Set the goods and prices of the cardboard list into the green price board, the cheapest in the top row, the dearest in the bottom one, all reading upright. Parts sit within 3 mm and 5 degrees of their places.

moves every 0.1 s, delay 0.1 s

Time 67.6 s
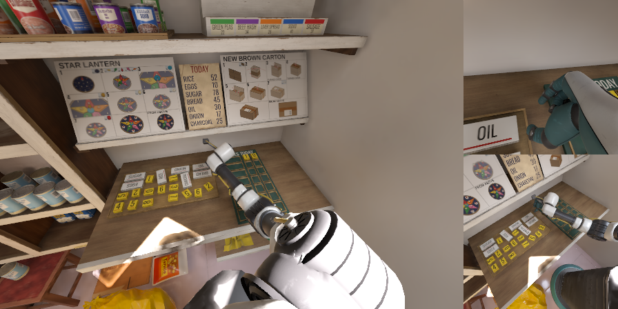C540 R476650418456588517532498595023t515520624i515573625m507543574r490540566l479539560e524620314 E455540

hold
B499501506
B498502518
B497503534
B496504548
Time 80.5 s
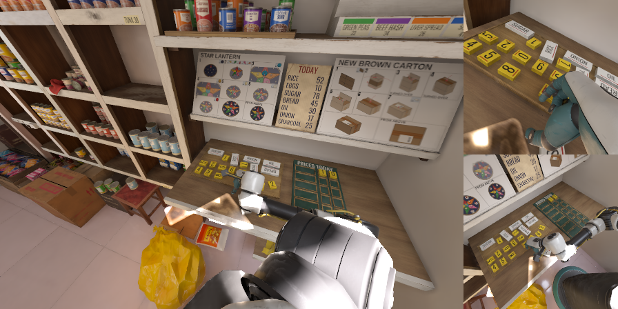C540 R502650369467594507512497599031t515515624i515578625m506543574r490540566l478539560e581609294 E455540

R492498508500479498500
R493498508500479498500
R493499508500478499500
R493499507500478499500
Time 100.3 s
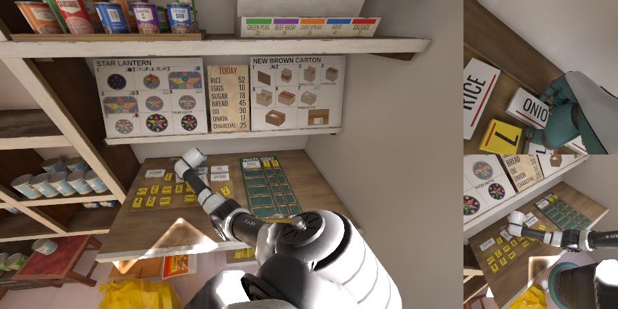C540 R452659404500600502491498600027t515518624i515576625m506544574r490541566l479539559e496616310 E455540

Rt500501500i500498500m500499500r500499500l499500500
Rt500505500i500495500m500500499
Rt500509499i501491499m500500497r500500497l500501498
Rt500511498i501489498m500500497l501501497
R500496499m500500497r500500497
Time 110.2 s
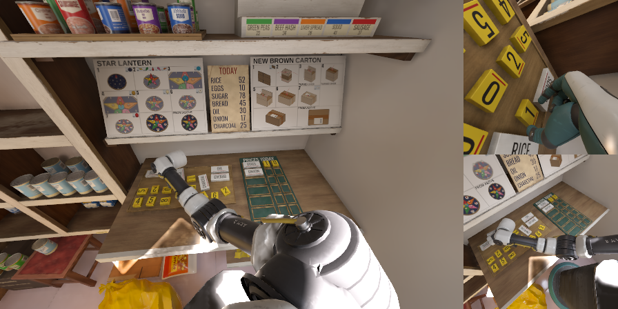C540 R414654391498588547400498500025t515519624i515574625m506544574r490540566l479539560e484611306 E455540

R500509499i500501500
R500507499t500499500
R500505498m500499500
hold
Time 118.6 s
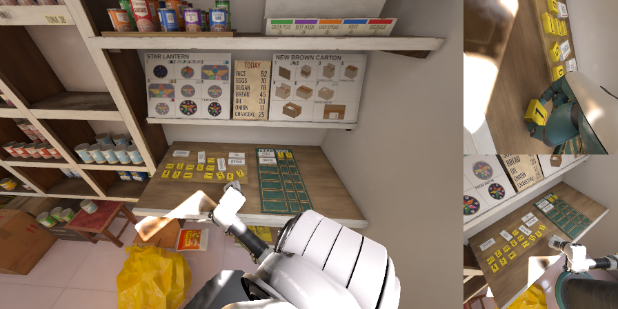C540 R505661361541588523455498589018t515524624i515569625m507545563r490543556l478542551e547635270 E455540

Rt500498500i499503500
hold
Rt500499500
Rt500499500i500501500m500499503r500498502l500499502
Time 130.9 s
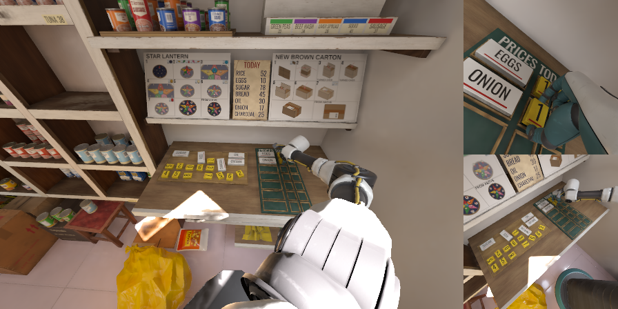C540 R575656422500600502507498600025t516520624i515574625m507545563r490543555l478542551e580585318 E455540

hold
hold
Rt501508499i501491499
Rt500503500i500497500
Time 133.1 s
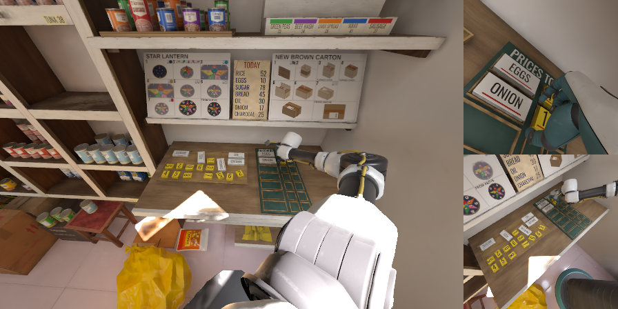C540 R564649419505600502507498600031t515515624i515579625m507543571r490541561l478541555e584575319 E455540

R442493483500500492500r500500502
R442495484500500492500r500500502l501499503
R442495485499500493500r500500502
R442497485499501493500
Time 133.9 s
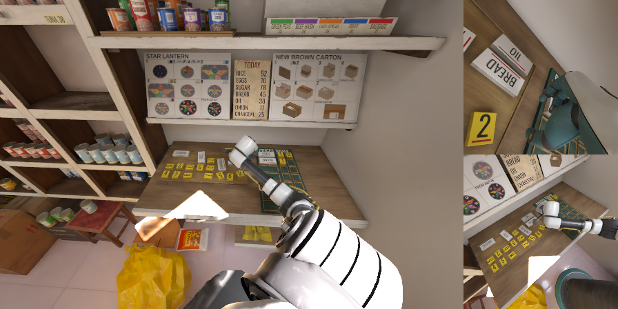C540 R521646408523597500509498600031t515515624i515579625m506543574r490540566l479539559e552614315 E455540

R442500485500500492500
R443501484500500493500
R443502484500501493500
R444502484499501493500
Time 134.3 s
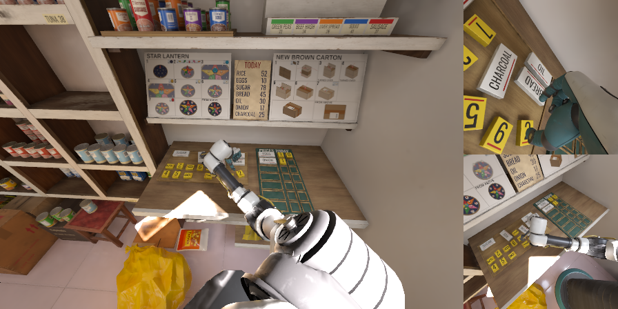C540 R500647403533594499509498600031t515515624i515579625m506543574r490540566l479539560e525622312 E455540

R443503485499501493500
R444503485499500493500
R445503485500501493500
R453502486500501494500
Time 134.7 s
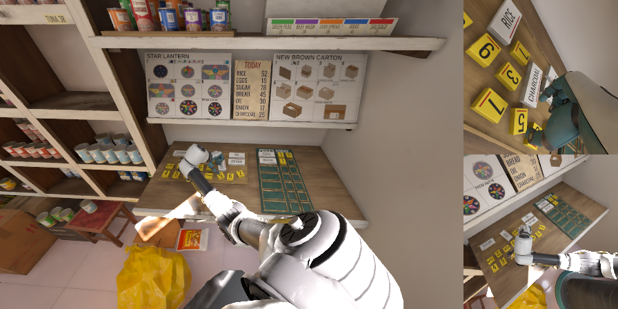C540 R479649397542591497510498599031t515515624i515579625m506543574r490540566l479539559e502619308 E455540

R461502489500500495500
R478500493
hold
hold
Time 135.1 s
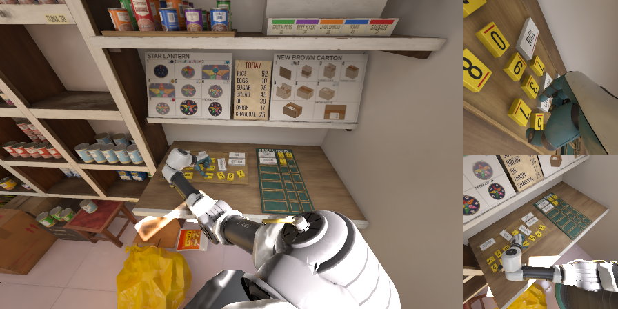C540 R467650394547588497510498599031t515515624i515579625m506543574r490540566l479539560e489614307 E455540

hold
hold
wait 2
R500499498
hold
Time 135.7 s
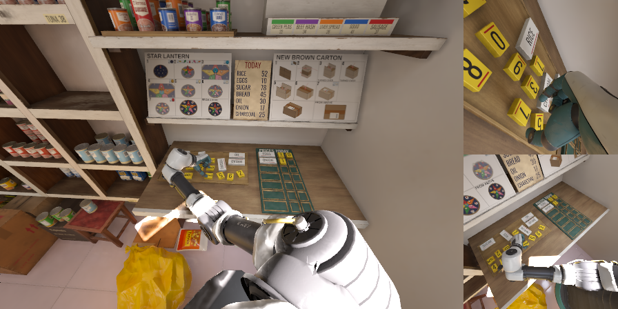C540 R466650394547588497510498599031t515515624i515579625m506543574r490540566l479539560e488614306 E455540

R501498498
hold
hold
hold
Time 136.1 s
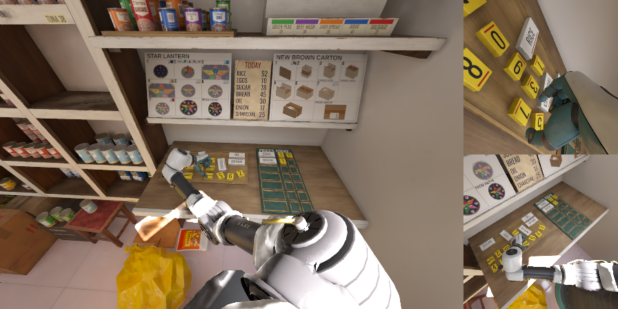C540 R467650394547588497510498599031t515515624i515579625m506543574r490540566l479539560e488614306 E455540

R500502499t500503500i500497500
R500505500t501507500i501493499m500500498r500501498l500500499
R500508501t500502500i500498500m500501500r500501500l500501500
R500507501500499499500t500506500i500494500m500500499r500500499l500500499
R500509500t500499500i500501500m500500501r500500501l500500501
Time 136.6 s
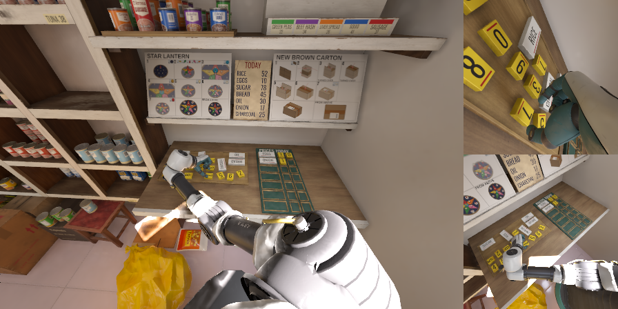C540 R467652394547588497510498599024t515520624i515574625m506543573r490541565l479539559e488614306 E455540

R500509499
R500510498i500502500r500500501
R500508498
R500507498
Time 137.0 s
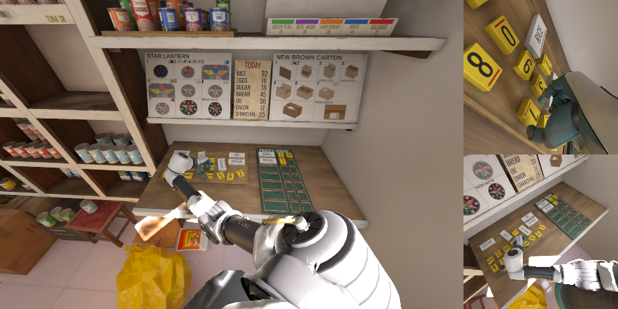C540 R467656395548588497509498600025t515519624i515575625m506543574r490541566l478539560e488614306 E455540

R500505499
R500502499
hold
hold
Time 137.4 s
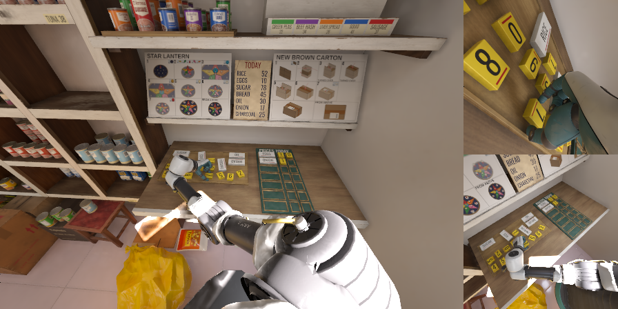C540 R467659395548588497509498600026t515519624i515575625m506543574r490540566l478539560e488614306 E455540

Rt500504500i500496500
hold
Rt500504500i500496500
Rt500503500i500496500
Rt499503500i499496500
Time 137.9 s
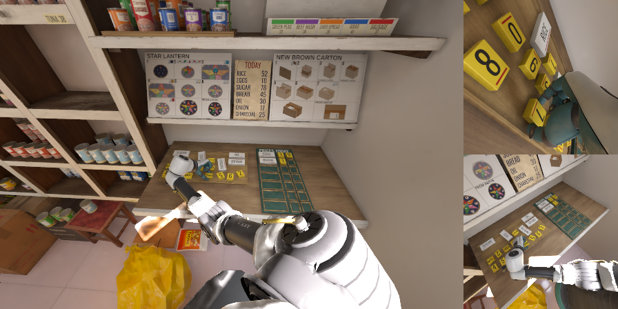C540 R467659395548588497509498600020t515522624i516572625m506543574r490540566l478539560e489614306 E455540

Rt499503500i499496500
Rt500502500i500497500
Rt501506499i501493498m500500498r500500498l501500498
Rt502510498i502489497m500500497r500500497
Rt501510498m500500497r500500497l501500497
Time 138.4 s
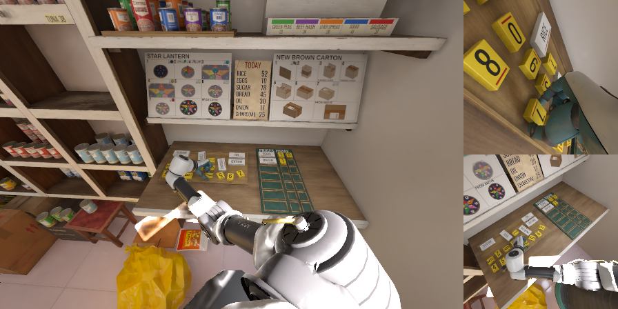C540 R467659395548588497509498600018t515524624i515569625m506543574r490540566l479539559e489614306 E455540

Rt501512498i501490498m500500497r500500497
R500494498m500500497r500500497l501500497
R500489498m500500497r500500497
R500484498m500500497r500500497l500500498
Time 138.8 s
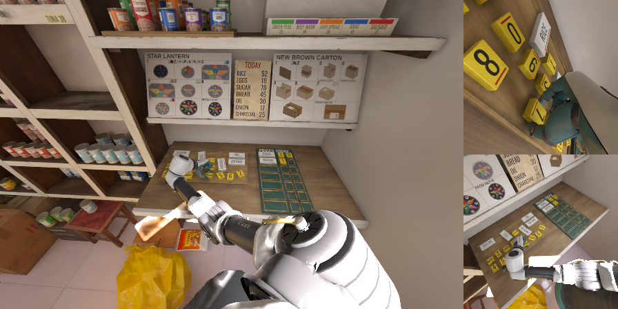C540 R467658395548588497509498600016t515525624i515569625m506543569r490540561l479539555e489614306 E455540

R501482499i501489497m500500497r500500497l500500498
R507483501500495500500
R515485503501489500500m500500497r500501498l500501498
R523489505501483500500
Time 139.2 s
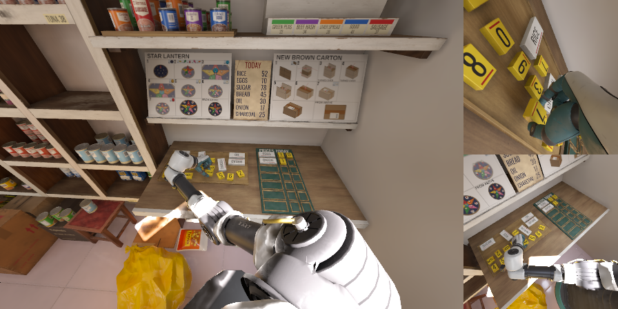C540 R468652395548588499505498600016t515525624i515569625m506543565r490540558l479539553e490614306 E455540

R527492506500480500500
R528495507500479500500i502489498m500501499r499501499l500501499
R528497507500479500500
R527498507500479501500
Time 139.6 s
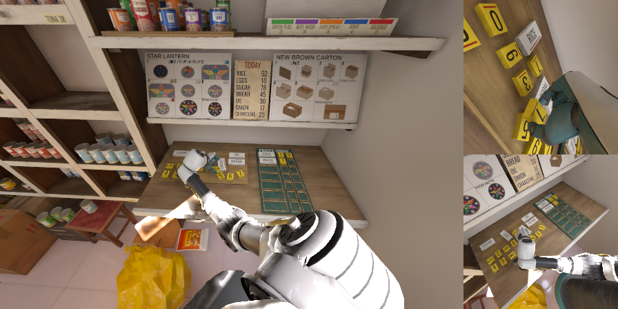C540 R478650399546588512480498598017t515525624i515569625m506544563r490541557l478541552e502622304 E455540

R528498507500478501500t500511497m500501500r500501499l500501499
R528498507500478500500
R529498507500478500500
R529498507500479500500
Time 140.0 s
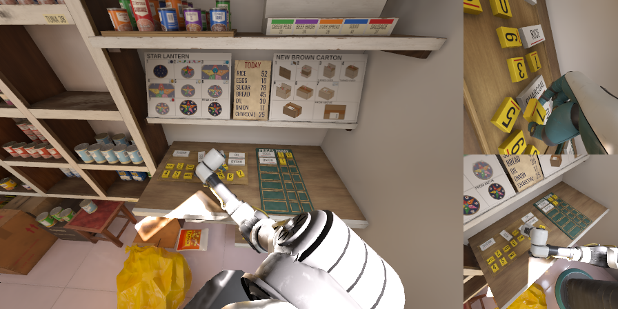C540 R488650402541588524453498588017t515525624i515569625m506545563r490542556l478542551e520626305 E455540

R529498507500479500500
R528498507500479500500
R528498508500478501500
R528498508500478501500
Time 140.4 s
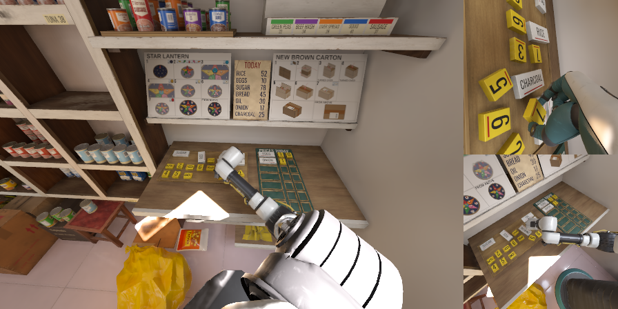C540 R499650406533588534430498571017t515525624i515569625m506545563r490542556l478542551e541623308 E455540

R529498508500478501500
R529498507500479501500
R529498508499479500500
R528499508499479500500
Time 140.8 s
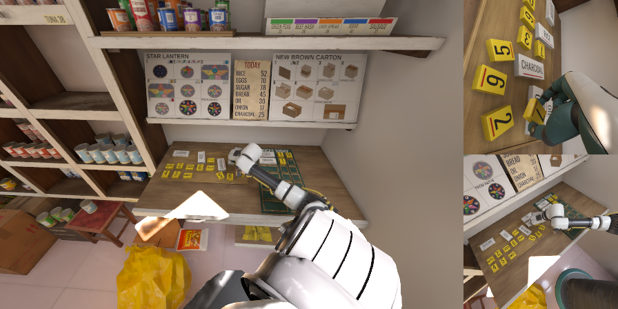C540 R509650409521588542413497549017t515525624i515569625m506545563r490542556l478542551e563611312 E455540

R528499508499478500500
R528499508500479501500
R529498509500479501500
R529498509500479500500
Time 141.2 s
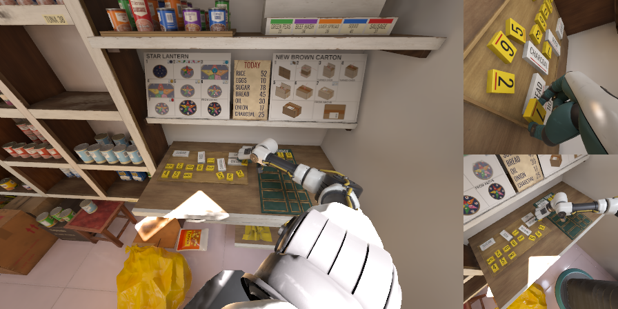C540 R520650413509588546403498522017t515525624i515569625m506545563r490542556l478542551e575594317 E455540

R528498509499478500500
R527498508499478500500
R526497508500478501500
R522498506500481501500
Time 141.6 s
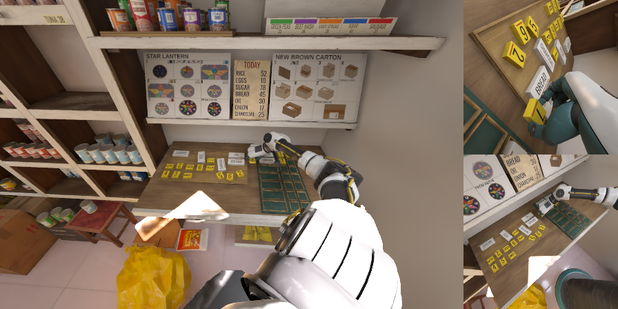C540 R531650417496588546400498495017t515525624i515569625m506545563r490542556l478542551e574587322 E455540

R517498504500484501500
R509499501t502511498r500501500
R503498499500496499500
R500498497
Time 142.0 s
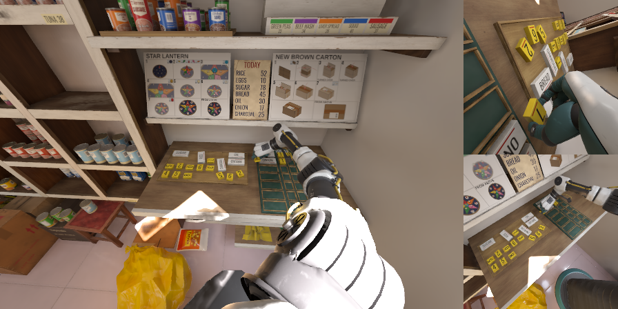C540 R536650419486588545403496477017t515525624i515569625m506545563r490543556l478542551e565589328 E455540

hold
hold
hold
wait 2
R499497497
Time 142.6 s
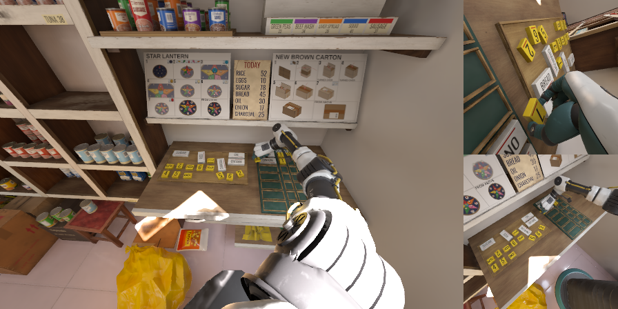C540 R536650419487589545403497477017t516525624i515569625m506545563r490543556l478542550e564589328 E455540

hold
hold
hold
B500500499
B504497490
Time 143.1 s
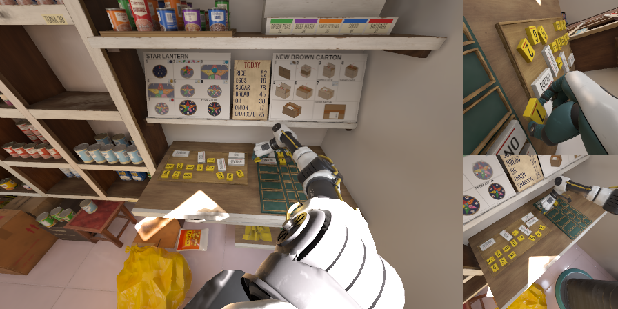C540 R536650419487588545403497477017t516525624i515569625m506545563r490543556l478542550e565589328 E455540

B511491473
B518484455
B522479442
B524477436
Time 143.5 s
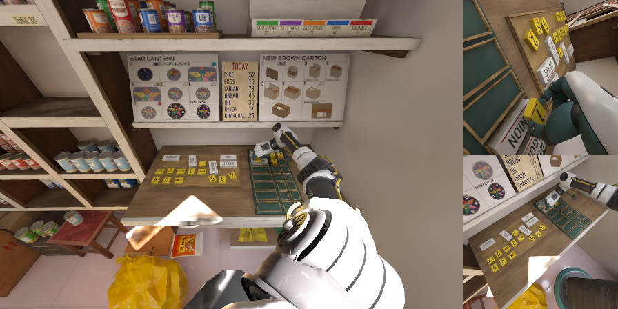C540 R537649420487588545403498477017t516525624i515569625m506545563r490543556l478542550e563589330 E455540

B524478437
B521481447
B515487462
B507494481
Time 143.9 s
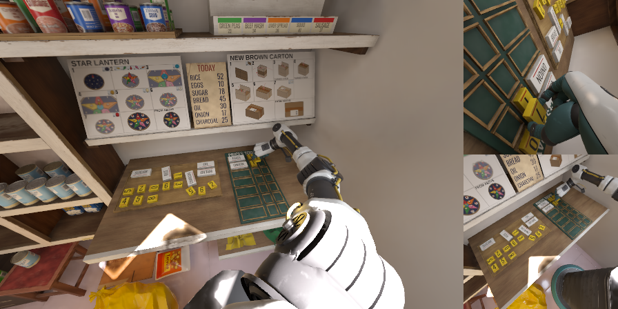C540 R536650419487589544403497477017t516525624i515569625m506545563r490543556l478542550e563588327 E455540

hold
hold
hold
hold
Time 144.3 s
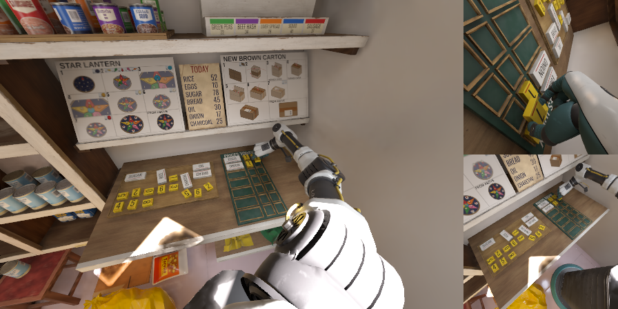C540 R536649419487588545403498477017t516525624i515569625m506545563r490543556l478542550e566588328 E455540

hold
hold
hold
hold
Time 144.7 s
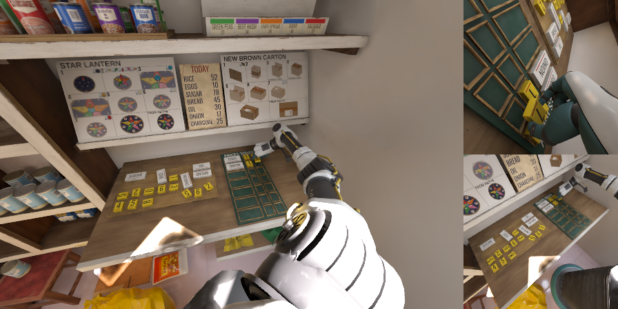C540 R536650419487589545403497477017t516525624i515569625m506545563r490543556l478542550e565589328 E455540

hold
R503502495
R506506495501501499500
R506510495
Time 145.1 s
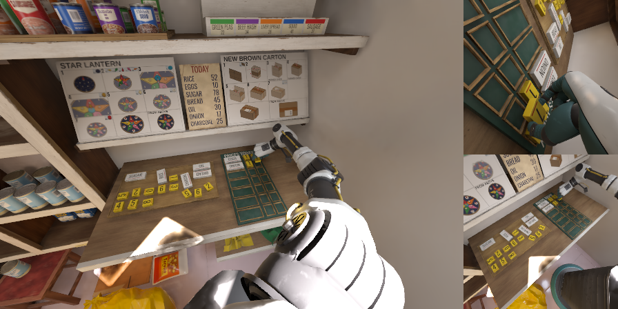C540 R537651419487588545403498477017t516525624i515569625m506545563r490543556l478542550e565589328 E455540

R502509497
R499510497
R498508497t500511497
R498507497
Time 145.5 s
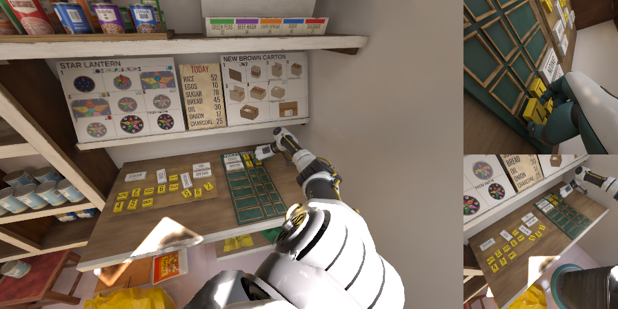C540 R538655418488588545403498478017t516525624i515569625m506545563r490543556l478542550e564590328 E455540

R499504498
R499502498
hold
R499499497
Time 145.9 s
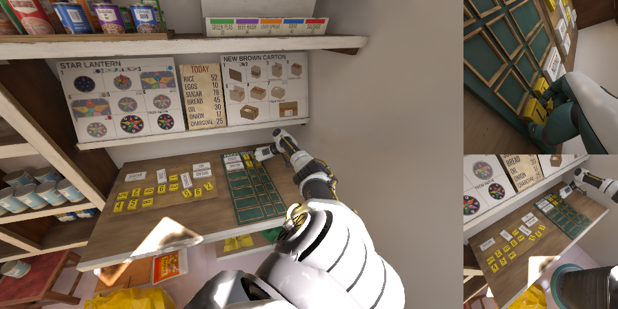C540 R538657419488588546403498478017t515525624i515569625m506545563r490543556l478542550e562591328 E455540

hold
hold
Rt501506499i501495499
Rt501500500i500499500
Rt500498500i500502500
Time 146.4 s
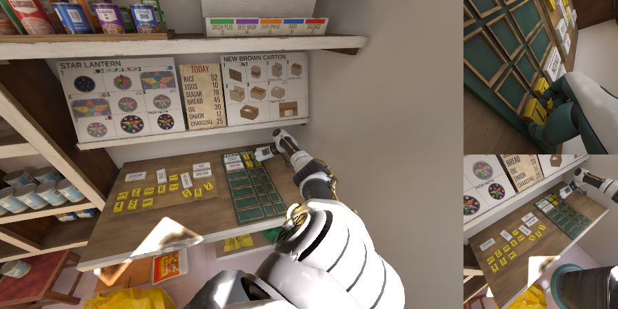C540 R538657419488588546403498478018t515524624i515569625m506545563r490543556l478542550e562591328 E455540

Rt500497500i500503500
hold
Rt500498500
Ri500502500
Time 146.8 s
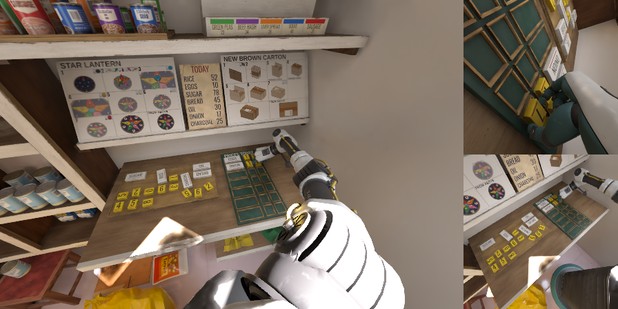C540 R538657418488588545403498478022t514521624i515571625m506545563r490543556l478542550e562591328 E455540

hold
R499495498
R499491498
R499486498i500502500
R499482497m500499504r500499502l500499501
R492480495500499500500m500498507r500500504l501498505
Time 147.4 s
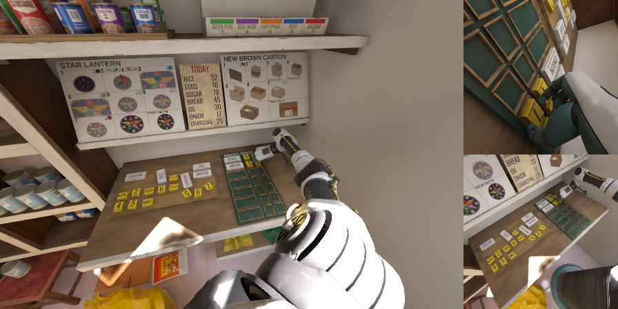C540 R538656418488588545403498478023t514521624i515573625m506545563r490543556l478542550e563591328 E455540

R479482490m500498507r500499503l500498504
R464485484499498500500m500500506r500498506l500500504
R452489479498498500500m500501504r500498505l500499504
R445491478497497500500m500501503r500500503l501499504
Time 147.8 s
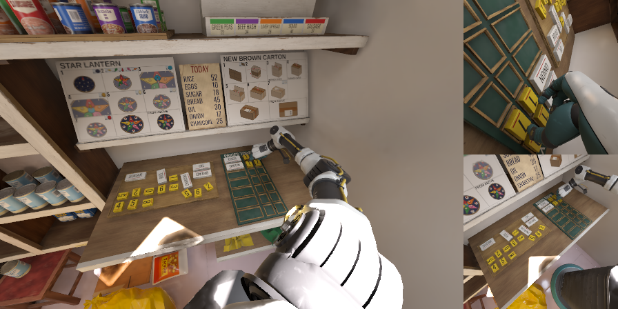C540 R531650416488589545403498476023t514521624i515574625m506543571r490541561l478540555e569588325 E455540

R443494478497497500500r500500502
R442494478498497499500m500500501r500500502l501500502
R443495478498498499500
R443496478498498500500
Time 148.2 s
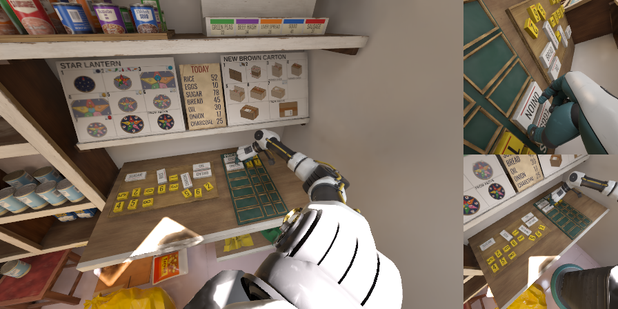C540 R511648408487590541404498473023t514521624i515574625m506544574r490541565l479539559e568594324 E455540

R444497478497497500500
R443497478497497500500
R443498478498497499500
R443499478498497499500
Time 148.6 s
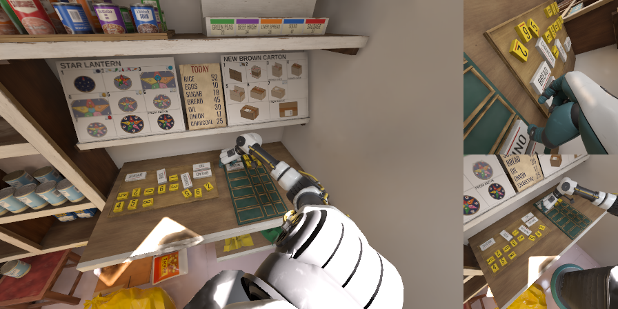C540 R489647400486592537405498470023t514521624i515574625m506544574r490541566l479539560e556605322 E455540

R443500478498497499500
R444500478498498499500
R444502478498498499500
R444502478498497499500
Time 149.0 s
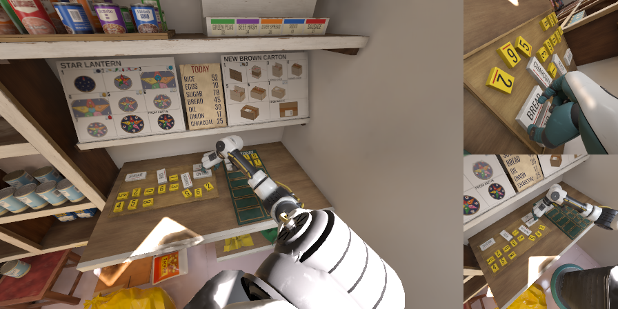C540 R468647392486593534406498466023t514521624i515574625m506544574r490541566l479539560e537615319 E455540

R445503478497497499500
R448502480498497500500
R456502482498498500500
R470501487
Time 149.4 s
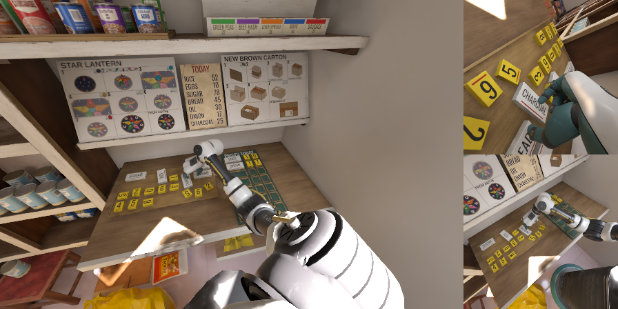C540 R447649384486594530407498463023t514521624i515574625m506544574r490541566l479539560e515618315 E455540

hold
R497498497
hold
R500498499
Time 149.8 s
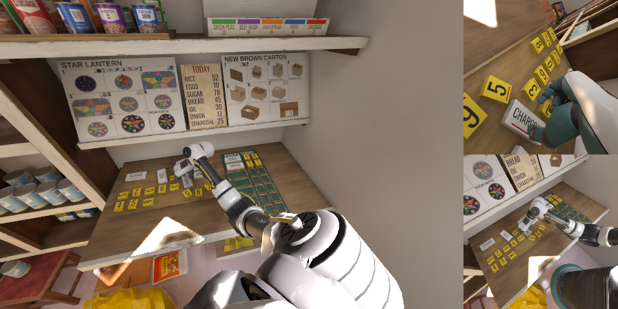C540 R439650381485594529407497462023t514521624i515574625m506544574r490541566l479539560e509618313 E455540

R500499500t501494500i500505500
R499502504500499499500
R499505508500498499500
R499507511501497499500
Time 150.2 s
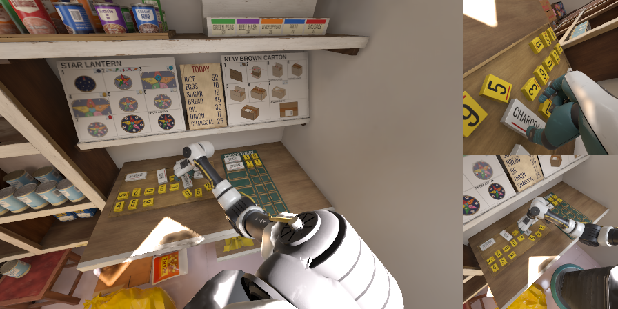C540 R439650382485595529408498462029t515516624i515578625m506544574r490541566l479539560e508618313 E455540

R499507510501497500500
R499508506
R500509501
R500509498
